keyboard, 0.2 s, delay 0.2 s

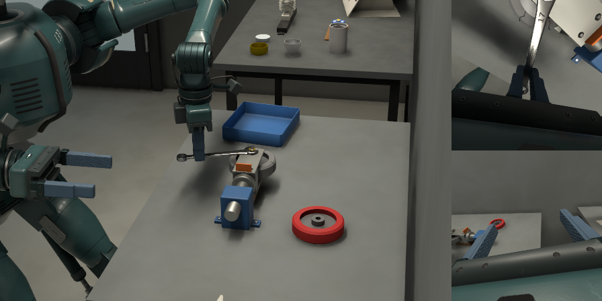R -223 565 1020, 99 8 -8, -7 -12 -99, 110. L -79 711 1367, 0 100 0, 17 0 -99, 13. Base. Camera 804, -2 46 89, 100 3 0

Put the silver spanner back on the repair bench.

L> a6 r12 s2 x12
